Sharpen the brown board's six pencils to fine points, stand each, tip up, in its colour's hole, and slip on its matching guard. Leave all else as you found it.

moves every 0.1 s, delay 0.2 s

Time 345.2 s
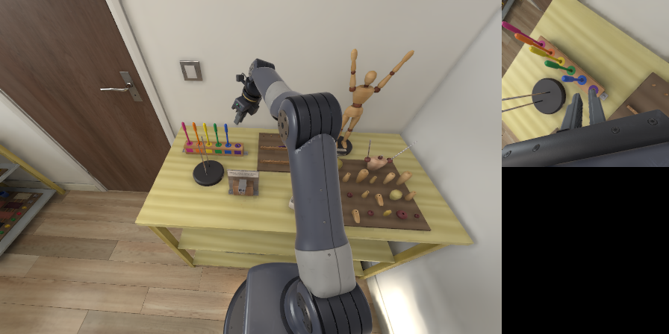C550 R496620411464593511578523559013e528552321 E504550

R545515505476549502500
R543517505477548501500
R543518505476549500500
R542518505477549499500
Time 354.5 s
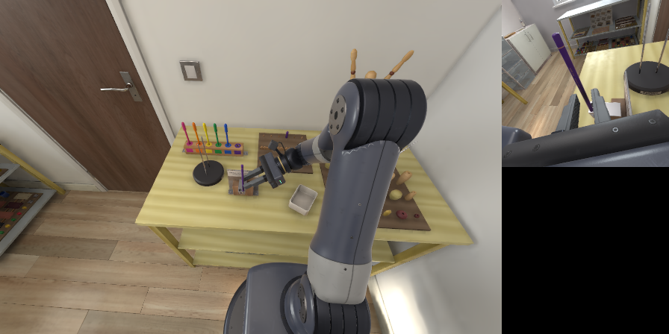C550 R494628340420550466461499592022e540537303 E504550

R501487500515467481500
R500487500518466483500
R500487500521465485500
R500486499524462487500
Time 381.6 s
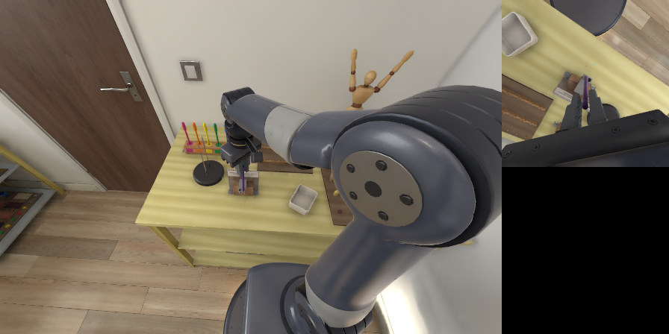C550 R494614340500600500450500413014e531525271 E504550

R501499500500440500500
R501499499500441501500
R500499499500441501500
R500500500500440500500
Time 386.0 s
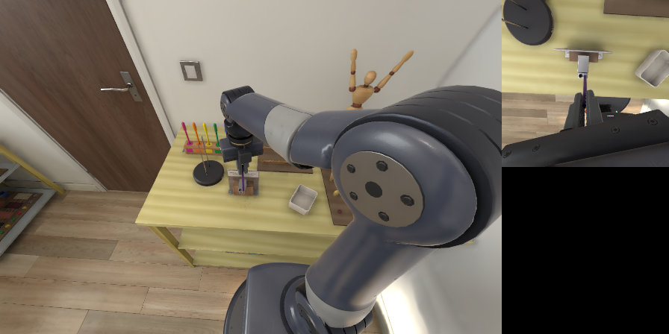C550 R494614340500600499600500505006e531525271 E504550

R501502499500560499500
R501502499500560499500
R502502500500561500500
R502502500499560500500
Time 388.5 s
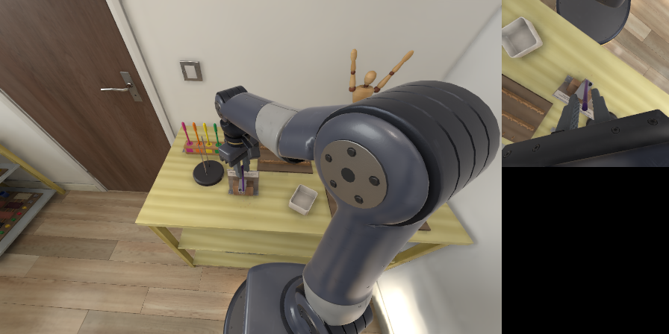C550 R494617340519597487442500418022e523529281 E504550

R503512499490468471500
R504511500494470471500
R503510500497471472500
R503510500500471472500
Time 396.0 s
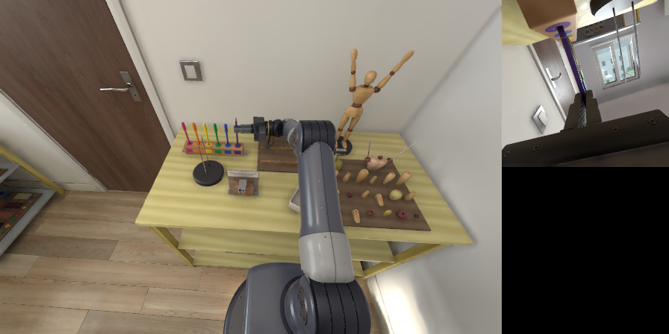C550 R483626409400500498502500400006e540580339 E504550

R500503499
hold
hold
R501501499
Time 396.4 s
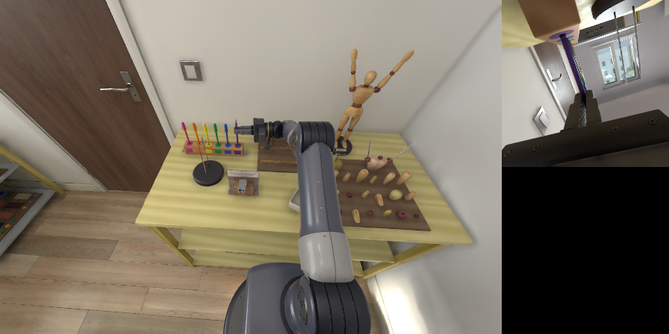C550 R483628409400500498502500400006e540581340 E504550

R501504499
R501508499
R500511499
R500513499
R500512498
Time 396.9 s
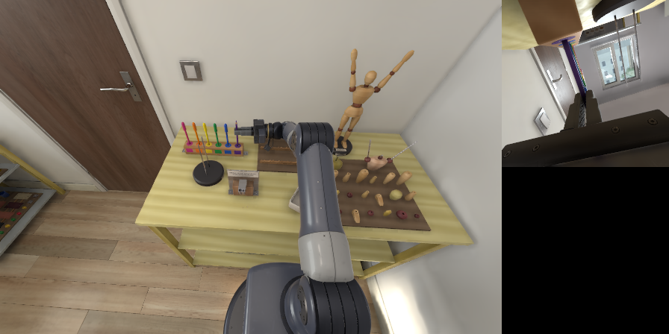C550 R483631409400500498502500400006e540584341 E504550

R501509498
R501505499
R500502499
R500500499500500500513
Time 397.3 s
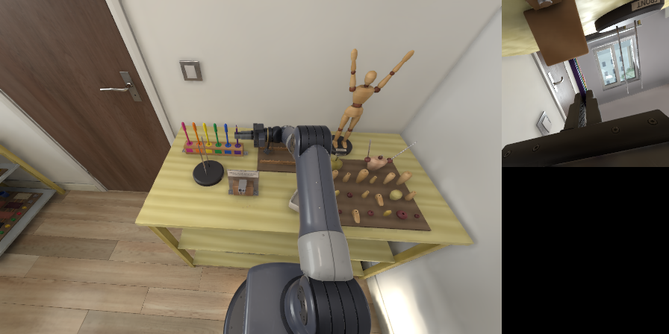C550 R483636409400500498502500400006e540586342 E504550

hold
hold
hold
hold
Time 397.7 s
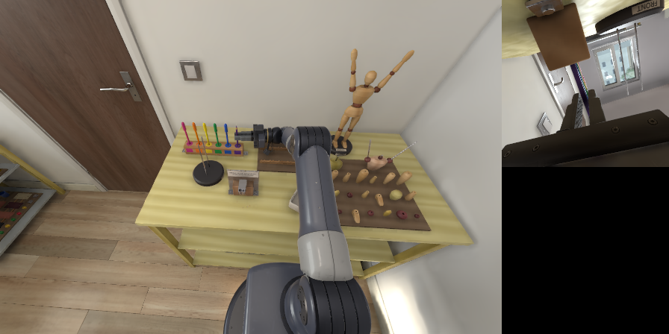C550 R483636409400500498502500400019e540587342 E504550

hold
R504497499
R509495499
R518492500
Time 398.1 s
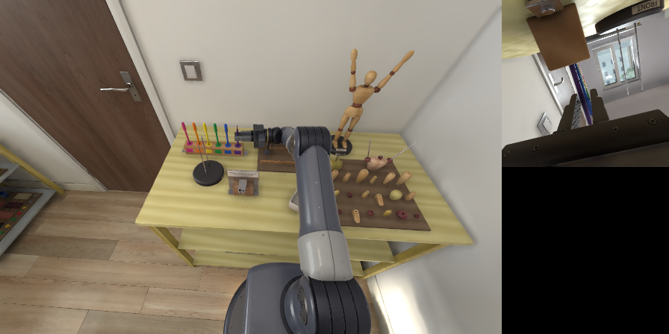C550 R483636409400500498502500400019e541586342 E504550

R525490501502501499503
R533491504512501493500
R537493507523501485500
R538497509533500478500
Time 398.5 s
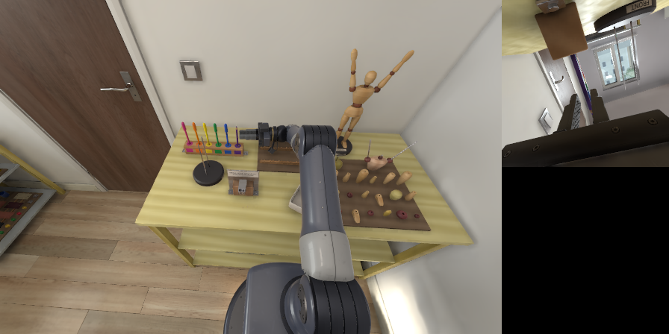C550 R492633409400502499501503400022e546583340 E504550

R535501511538497473500
R535503513541494470500
R535504513540491468500
R535504513538487467500
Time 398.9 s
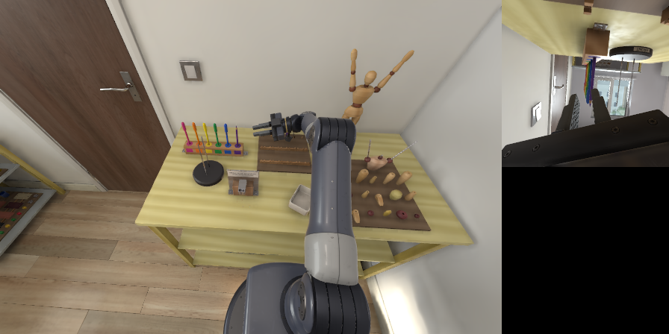C550 R509633415409540507517554418022e551573335 E504550

R535504514535484467500
R536504515533482466500
R536504515531480465500
R536506515527478464500
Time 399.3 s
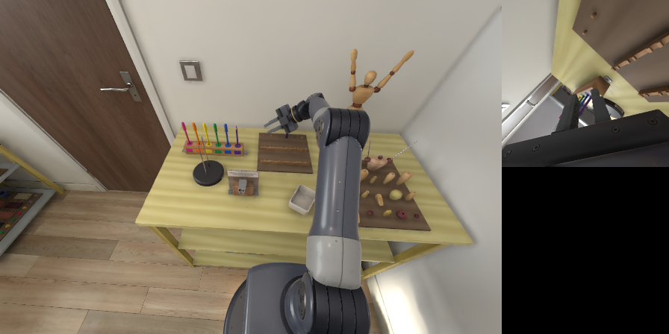C550 R523635420431570518558569457022e551564330 E504550

R536507516524476462500
R536509517521476462500
R534512517517478465500
R524520514510485476500
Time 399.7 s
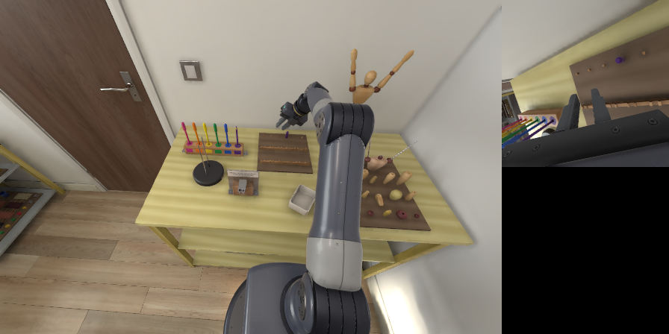C550 R542638428472590534596526511022e548561328 E504550

R513525511505492486500
R505520506502497494500
R501511502
hold
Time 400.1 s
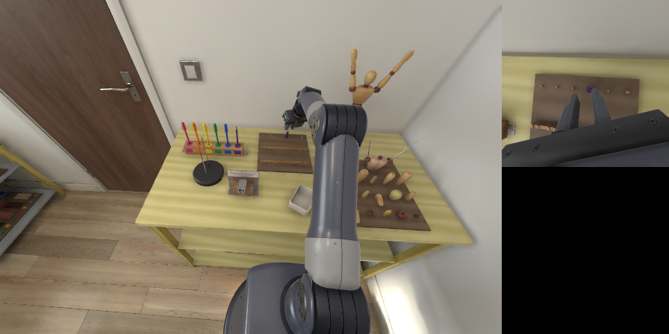C550 R549646433489591540596500528022e547565331 E504550

R500501499
hold
hold
R500502500
R500505501
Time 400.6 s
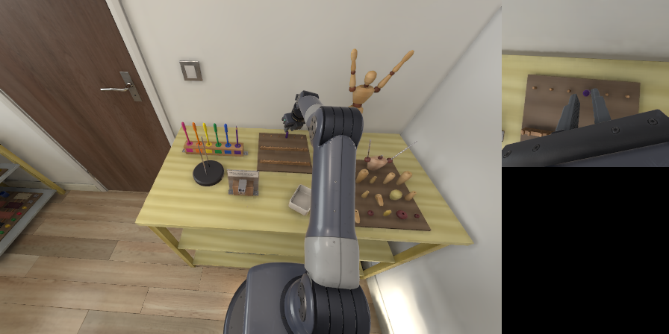C550 R549648434489591540596499528022e547565331 E504550

R499509502
R499511502
R499513503
R500513503
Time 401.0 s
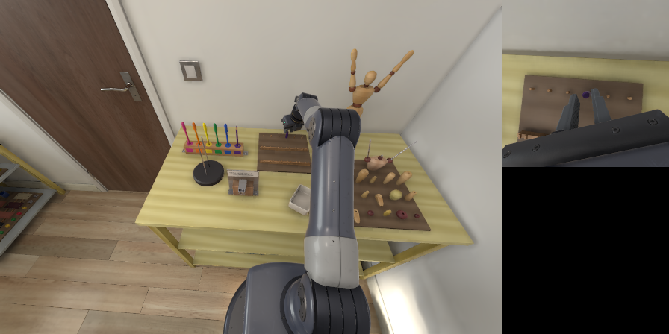C550 R548652435489591540596500528022e547568333 E504550

R500511502
R500506500
R500502499
R500500499
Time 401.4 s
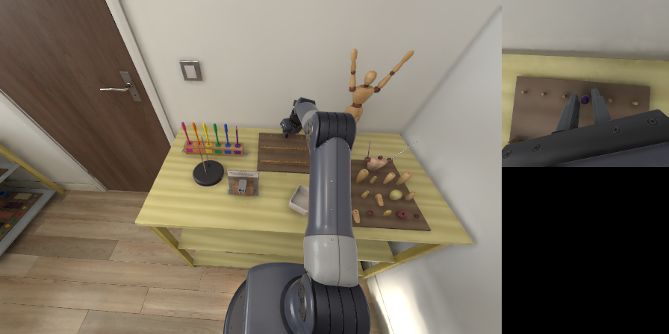C550 R548657436489591540596500528022e547571335 E504550

R500499499500500501486
hold
R501499499500500500500
hold
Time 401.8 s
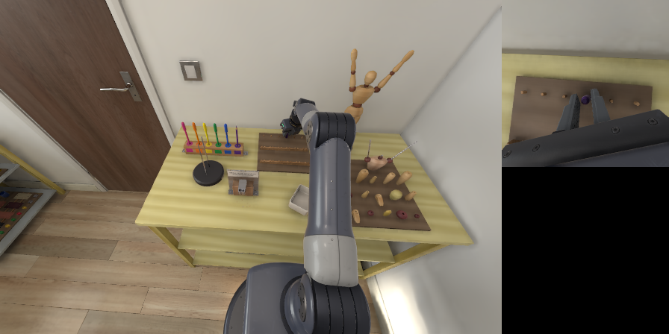C550 R548657436488591540596500528012e547571335 E504550

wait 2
R500495500500500500506
R500489500
R500480499
R499473498
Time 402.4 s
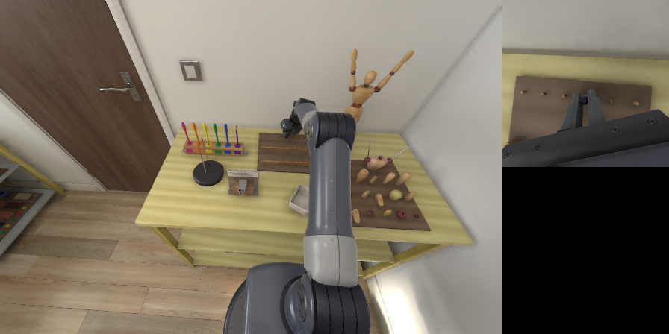C550 R548656436489591540596500528011e547571335 E504550

R492465496500498500500
R482459492499494500500
R469459486498488499500
R459461481498482499500
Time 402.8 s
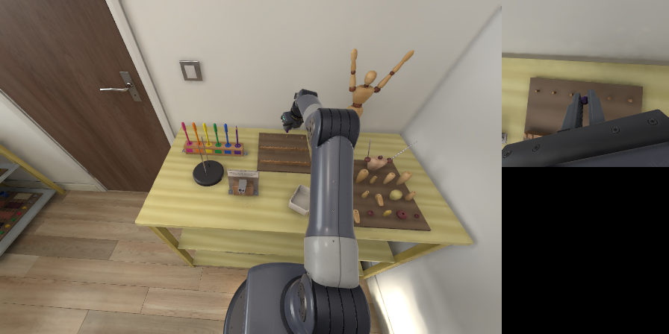C550 R546643435488591539595500530012e545564331 E504550

R454465478498478499500
R451466478498477499500
R451468478499477500500
R451469477499477501500
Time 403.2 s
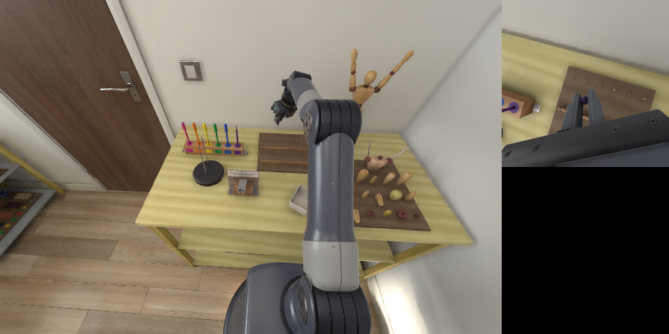C550 R525625426478593531581499559012e538556325 E504550

R450471476500477502500
R448473476501477502500
R449477477501480502500
R450483478501483503500
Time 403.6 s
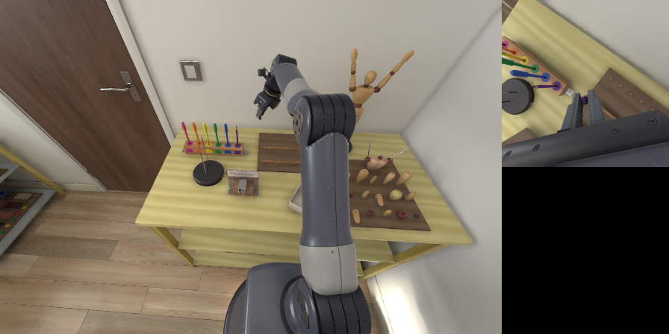C550 R505614418469592523560500580012e531551320 E504550

R464499483501489502500
R480514489
R491516495500499501500
R498510498
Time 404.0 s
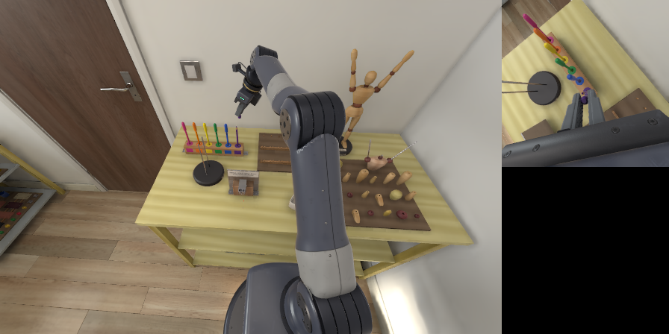C550 R487611410462591516541500591012e526550318 E504550

hold
hold
R502499499
hold
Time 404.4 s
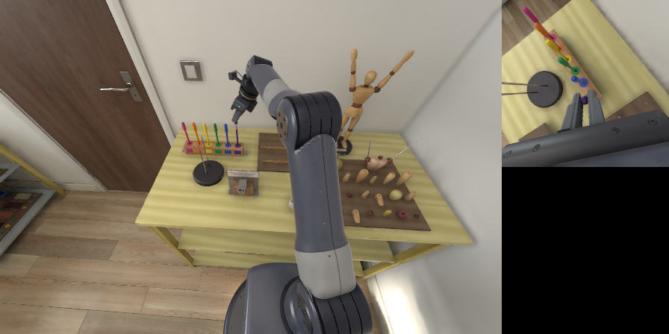C550 R485615410462591516541501591012e525550318 E504550

R501499499
hold
R501500498
R501502498501499499500
R501504498
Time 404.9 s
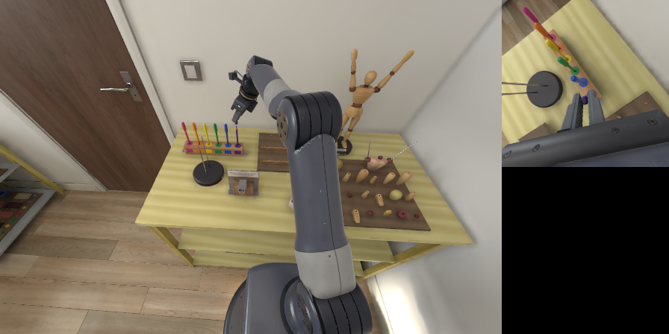C550 R485615410462591516541501591012e525550318 E504550

R501505499
R501505499
R501505499
R501504499
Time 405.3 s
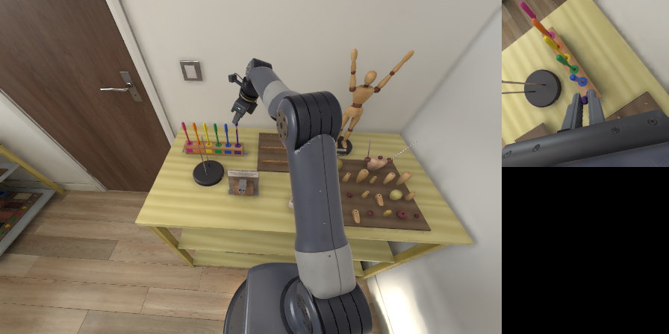C550 R486618410462591517540500592012e525550318 E504550

R501504499
R501504499
R501505498
R501505498
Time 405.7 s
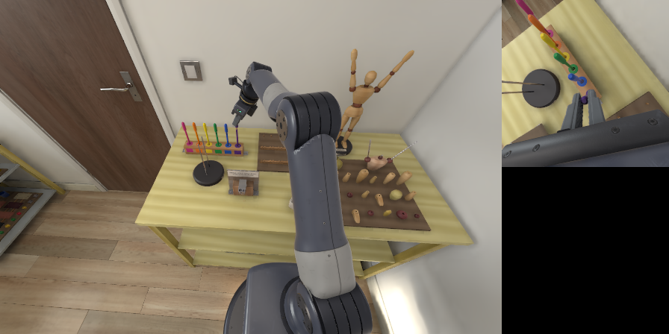C550 R485620410462591517540500592012e525551319 E504550

R501506499
R500507499
R500507499
R501507499
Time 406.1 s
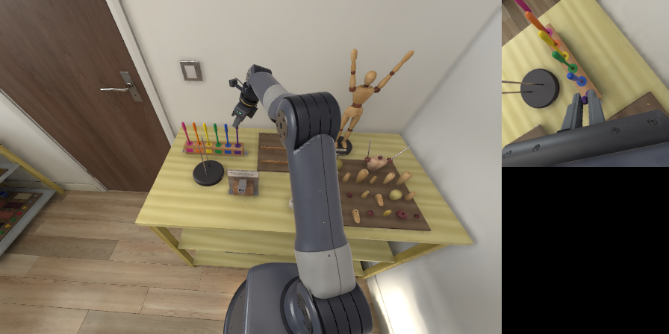C550 R485622410462591517540500592012e525551319 E504550

R501507499
R501507499
R501507498
R501508498
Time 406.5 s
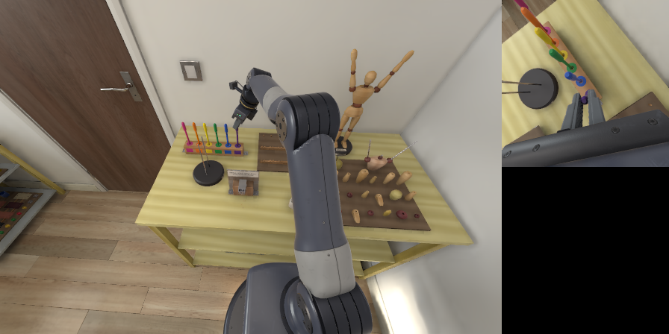C550 R486624410462591517540500592012e525551319 E504550

R500507499
R500506499
hold
hold
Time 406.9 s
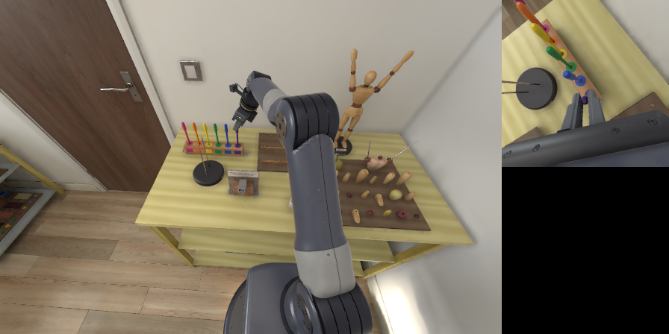C550 R485626410462591517540499592012e525552320 E504550

R501502499
R501500499500500500510
R501499499
hold
hold
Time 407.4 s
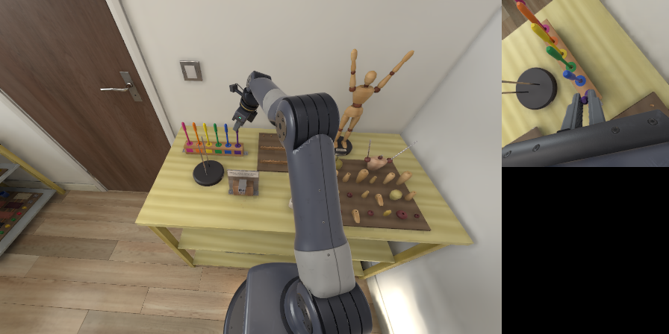C550 R486626410462591517540499592020e525551319 E504550

hold
hold
R501495498
R503489498
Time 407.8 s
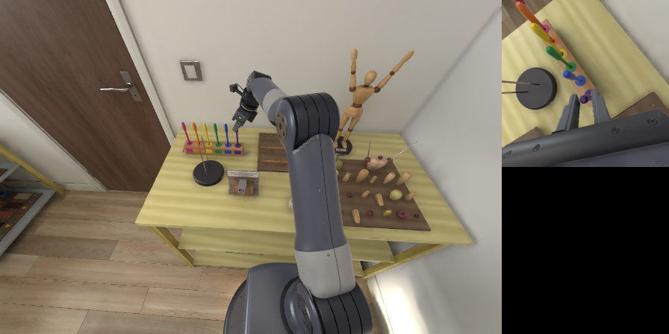C550 R486626409462591517540499592022e525551319 E504550

R506478497
R507468497
R502458498
R497455501
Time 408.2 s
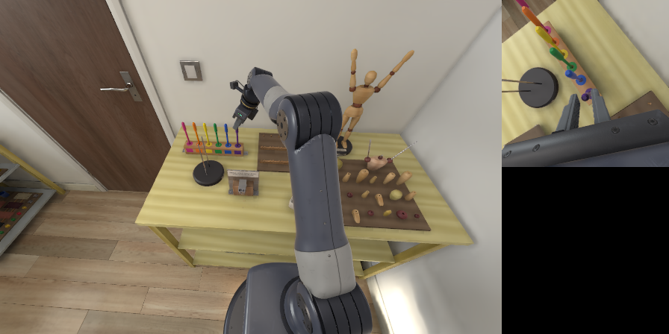C550 R487619409462591517540499592022e526549317 E504550

R495461501
R497476500
R498487500
hold
